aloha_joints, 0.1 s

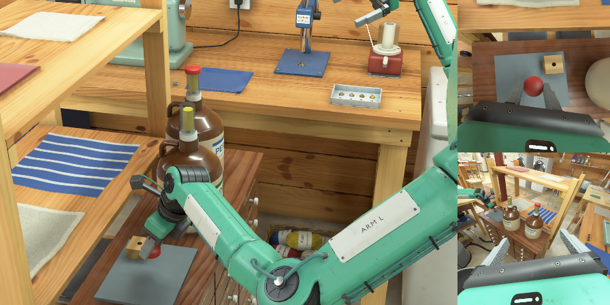R joints -11 45 66 120 -78 89 -45, 393 -543 437, 80 48 -36, 59 -76 28, 110. L joints 51 25 -62 83 -143 72 37, 718 120 80, 44 -9 -89, -22 -97 -1, 41. Torso joints 756. Base. Camera 268 1175 928, 22 -85 -48, -97 -25 0
[0.883, 0.436, -1.074, 1.450, -2.488, 1.254, 0.646, 0.37, -0.189, 0.778, 1.146, 2.092, -1.358, 1.555, -0.778, 1.00, 0.756, 0.000, 0.000, 0.000]

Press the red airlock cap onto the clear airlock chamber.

[0.943, 0.440, -1.056, 1.515, -2.434, 1.344, 0.630, 0.26, -0.189, 0.778, 1.146, 2.092, -1.358, 1.555, -0.778, 1.00, 0.756, 0.000, 0.000, 0.000]
